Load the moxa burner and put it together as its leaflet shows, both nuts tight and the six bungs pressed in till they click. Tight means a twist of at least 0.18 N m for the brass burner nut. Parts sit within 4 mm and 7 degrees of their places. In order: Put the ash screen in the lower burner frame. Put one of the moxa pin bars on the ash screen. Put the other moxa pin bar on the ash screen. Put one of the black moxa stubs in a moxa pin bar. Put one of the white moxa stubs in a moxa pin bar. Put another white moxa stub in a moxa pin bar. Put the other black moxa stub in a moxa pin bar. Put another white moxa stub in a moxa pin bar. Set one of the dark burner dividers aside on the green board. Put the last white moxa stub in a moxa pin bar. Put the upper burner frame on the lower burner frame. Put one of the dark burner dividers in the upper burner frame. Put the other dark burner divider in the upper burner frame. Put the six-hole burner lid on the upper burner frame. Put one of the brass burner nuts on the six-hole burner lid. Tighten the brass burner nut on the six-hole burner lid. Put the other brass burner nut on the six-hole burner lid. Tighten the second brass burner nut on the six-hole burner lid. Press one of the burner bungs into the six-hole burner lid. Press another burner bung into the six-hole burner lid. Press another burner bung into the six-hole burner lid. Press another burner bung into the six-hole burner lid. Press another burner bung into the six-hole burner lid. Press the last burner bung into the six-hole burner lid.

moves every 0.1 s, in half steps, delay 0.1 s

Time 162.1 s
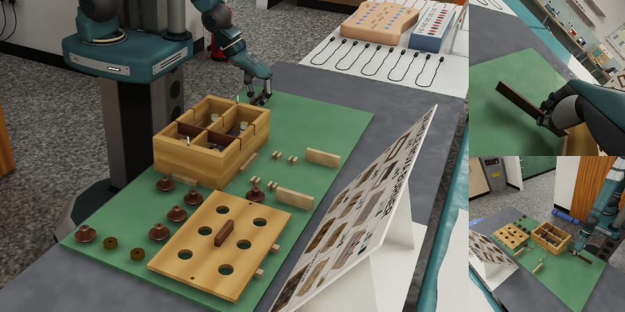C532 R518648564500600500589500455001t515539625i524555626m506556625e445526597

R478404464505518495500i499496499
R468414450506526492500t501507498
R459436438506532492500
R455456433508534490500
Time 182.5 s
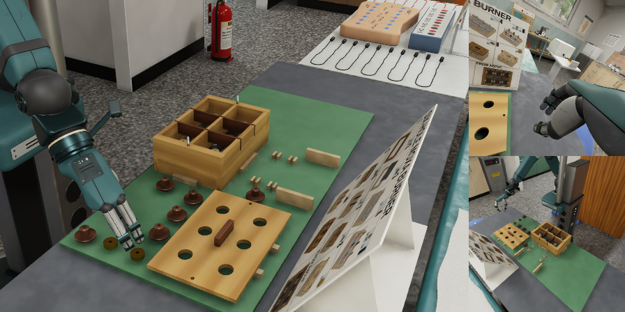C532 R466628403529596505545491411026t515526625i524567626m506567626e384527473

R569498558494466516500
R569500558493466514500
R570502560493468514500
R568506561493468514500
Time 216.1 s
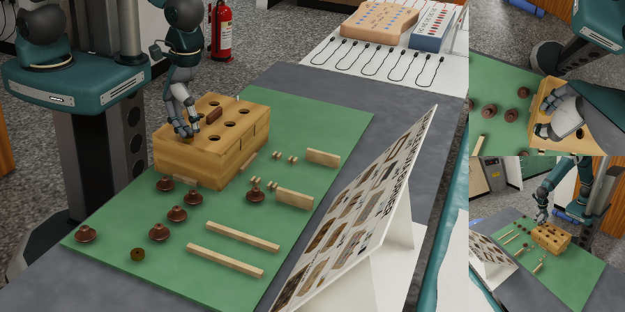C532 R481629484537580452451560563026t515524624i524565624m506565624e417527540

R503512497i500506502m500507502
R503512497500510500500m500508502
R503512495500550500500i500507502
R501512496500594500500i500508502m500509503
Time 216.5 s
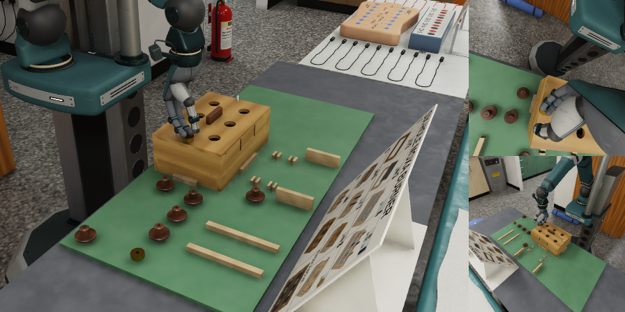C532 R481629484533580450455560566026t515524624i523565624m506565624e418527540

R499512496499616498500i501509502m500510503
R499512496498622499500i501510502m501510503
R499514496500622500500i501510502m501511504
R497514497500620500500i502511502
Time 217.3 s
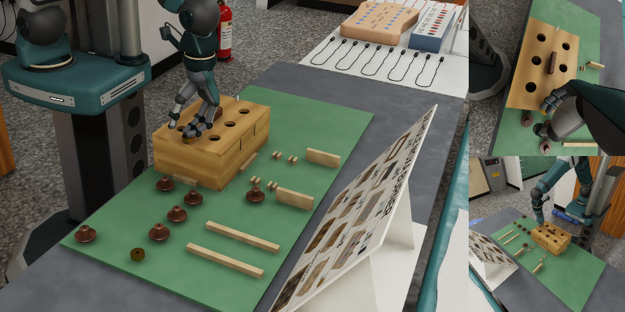C532 R477628486446580474572560534028t515524624i523567625m506567624e423531536

R496516501500622500500i502513501m500512504
R496516501500622500500m500512504
R498516501502622501500i501513502m500513504
R498516501502622501500i501513502
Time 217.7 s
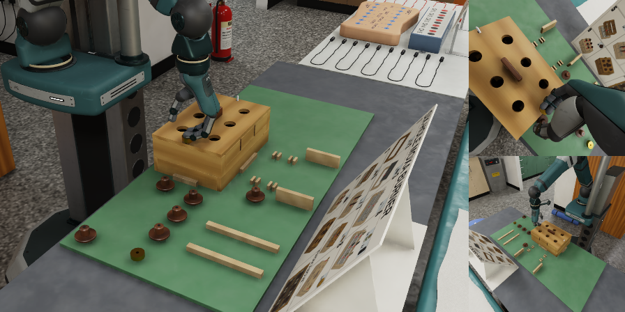C532 R477628489446581525573559465029t515524624i524568625m506568625e422531534

R498516501502622501500i501513502m500514504
R498516501502622501500i501514502
R500516500502622501500
R500516500502622501500
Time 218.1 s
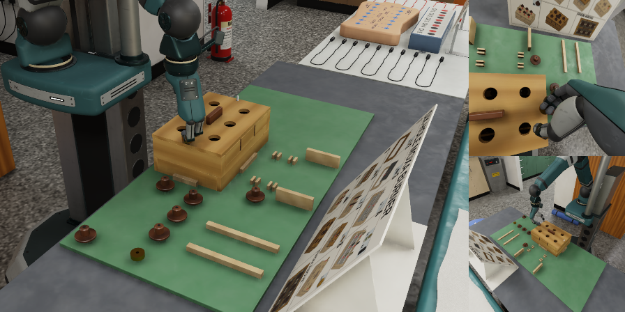C532 R479628490487581558519559422029t515524624i524568625m506568625e419530534

R500516500502622501500i502514502m500515504
R500516500502622501500
R500516500502622501500i502515501
R502516499503622503500
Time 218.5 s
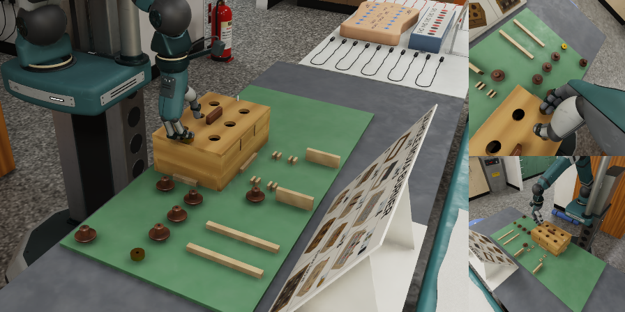C532 R482628489538580547452560436029t515524624i523568625m506568625e416527537

R502518499503622503500m500515503
R501518498502622501500m500515503
R499518498502620501500m500516503
R499518498502612501500i503514502
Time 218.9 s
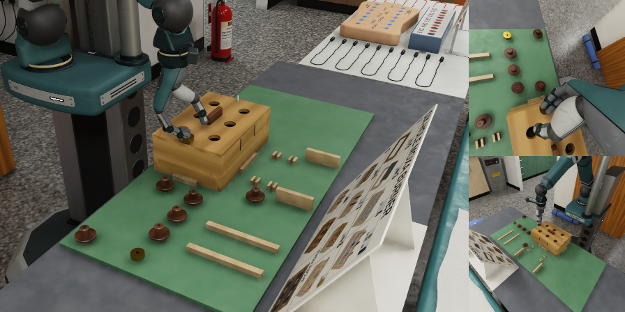C532 R483628486561580501420561498030t515524624i523570625m506569625e415526540

R499518498501572502500
R500518500500528500500
hold
hold
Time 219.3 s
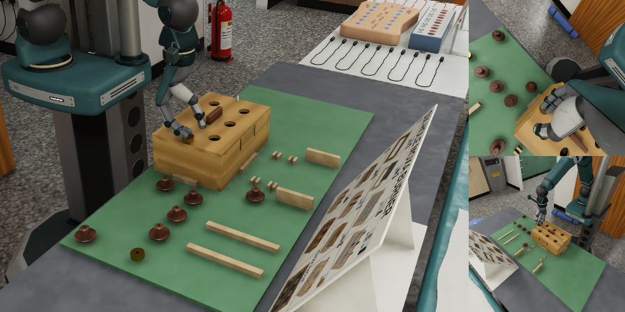C532 R482628485556580476427560531030t515524624i523569625m506569625e416526540

R502502499
R502490499500494500500
R501492502500452500500
R499498502500408500500i502507500m501507501
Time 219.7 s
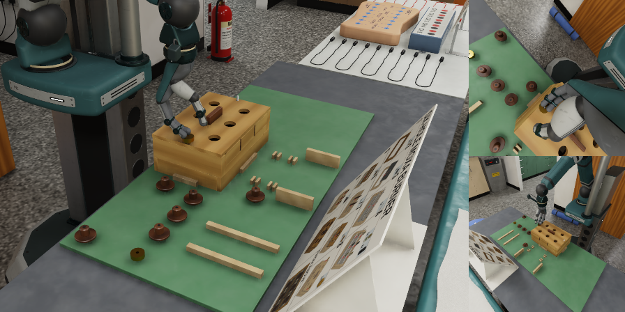C532 R483626485557580480425560526039t515524624i525578627m506579628e415526541

R499502502500386500500i501502500m501504501
R499504502500382500500i500499500m501502501
R499504504500382500500i500499500m501500500
R499504504499380498500i499497500m500497499
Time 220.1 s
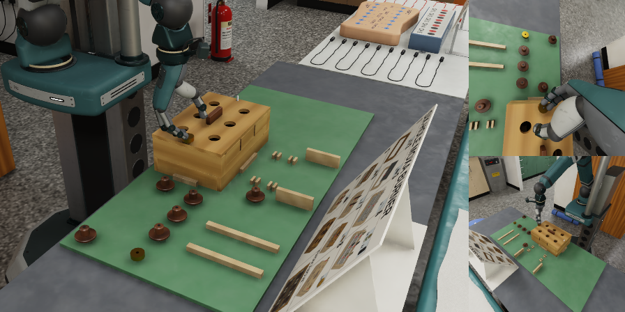C532 R482626488552580529430560462041t515524624i526579627m507580628e414526539

R498502501499382498500i499496500m500495499
R496502501499382498500i499494499m500495499
R494502502500380500500i499493499m500493498
R494500502500380500500
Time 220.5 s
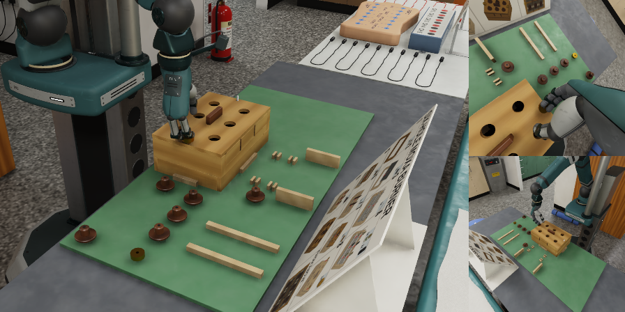C532 R480627490511580559486560421035t515524624i525574626m507574627e416528536

R496500499500382500500m499496499
R496500499500382500500
R496500499500382500500
R497500497500380500500
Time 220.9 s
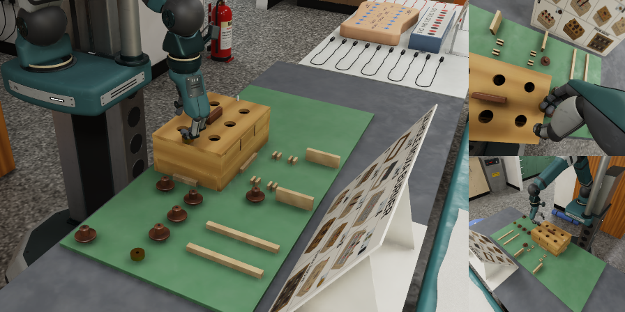C532 R477627489461580546552560440031t515524624i524570626m506570625e419530534

R497500497500380500500
R497500497500382500500
R499500496500382500500
R499500496500382500500
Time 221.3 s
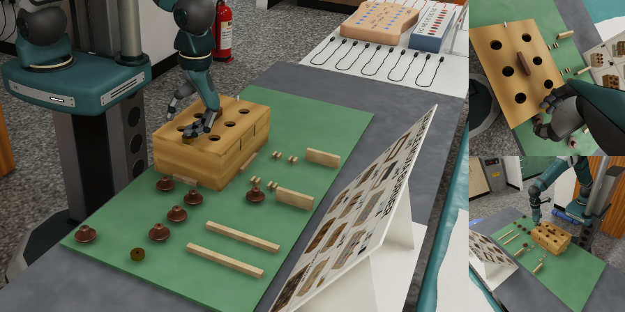C532 R476627487440580498580560503031t515524624i524570626m506569625e422531534

R501500496500382500500
R501500496500380500500
R503500497500380500500
R503500497500382500500
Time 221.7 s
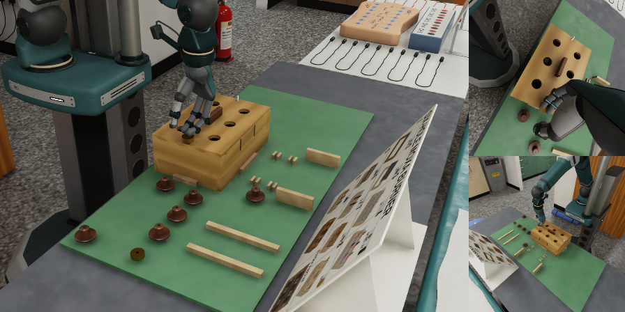C532 R477627484464580452548560564031t515524624i524570626m506569625e421530537

R504500499500382500500
R504498499500382500500
R504500501501382502500
R504504501501390502500
